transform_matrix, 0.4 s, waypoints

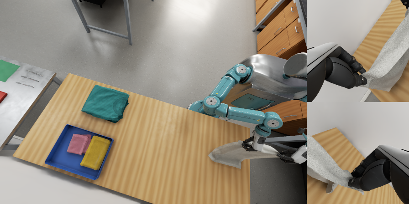R 485 -102 1152, 1 0 -100, 99 11 1, 1, tips 15 34 126, 20 51 126, 4 50 125. L 484 112 1153, 1 0 -100, -95 31 -1, 2, tips 14 -35 126, 22 -53 126, 3 -51 127. Base. Camera 687 -688 1887, -37 -4 -93, -29 96 7
right matrix: -0.112 0.994 0.006 0.485 0.994 0.112 -0.001 -0.102 -0.001 0.006 -1.000 1.152; gripper: 0.001; thumb: 0.015 0.034 0.126; index: 0.020 0.051 0.126; middle: 0.004 0.050 0.125
left matrix: -0.310 -0.951 0.007 0.484 -0.951 0.310 0.000 0.112 -0.002 -0.006 -1.000 1.153; gripper: 0.002; thumb: 0.014 -0.035 0.126; index: 0.022 -0.053 0.126; middle: 0.003 -0.051 0.127
base: 0.000 0.000 0.000

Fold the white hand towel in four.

right matrix: -0.048 0.999 0.025 0.459 0.999 0.048 0.007 -0.106 0.006 0.026 -1.000 1.207; gripper: 0.000; thumb: 0.016 0.053 0.120; index: 0.020 0.039 0.122; middle: 0.005 0.046 0.124
left matrix: -0.338 -0.941 0.000 0.458 -0.941 0.338 0.004 0.111 -0.003 0.001 -1.000 1.208; gripper: 0.000; thumb: 0.017 -0.055 0.119; index: 0.021 -0.042 0.121; middle: 0.004 -0.045 0.123
